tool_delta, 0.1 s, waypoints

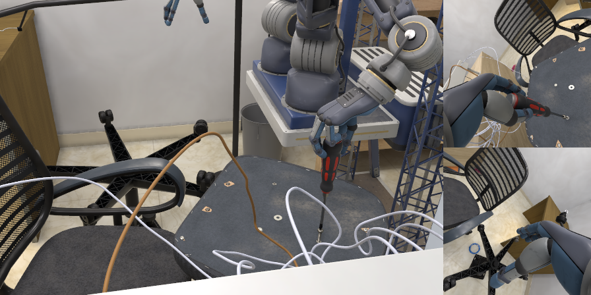R -90 337 1221, 0 100 0, -98 0 -18, 81, tips 13 -10 103, 18 89 104, 3 90 105, -11 90 102. L 192 413 689, -4 100 -2, 98 4 20, 22, tips 12 -20 104, 20 -53 105, 5 -55 105, -8 -36 47. Camera 1289, 0 51 86, 100 -1 0

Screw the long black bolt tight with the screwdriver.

R501500500500500500500 L501503500502505609486t501478494i499507498m500515493r500501501
